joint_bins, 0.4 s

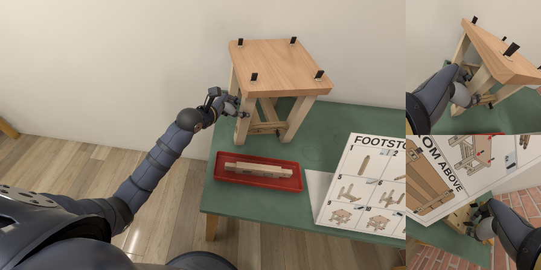R joints 27 68 -36 53 89 -25 -51, 544 -711 46, 17 -44 -88, 97 20 9, 10, tips 15 29 125, 15 65 125, 7 43 71, -10 40 64, -22 39 59. L joints 15 13 -16 110 21 -49 72, 605 72 182, 39 -82 -42, -90 -43 0, 18, tips 15 -24 124, 15 -69 125, 7 -45 63, -10 -42 56, -22 -42 51. Torso joints 663. Base. Head 22 51. Camera 121 28 628, 58 23 -78, 37 -93 0

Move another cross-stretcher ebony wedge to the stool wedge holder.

129 134 127 135 124 125 137 27 128 128 128 128 128 128 128 128 130 128 128 129 128 128 128 128 128 128 128 128 128 128 7 128 128 128 128 128 128 128 128 128 128 128 128 128 128 128 128 128 128 128 128 128
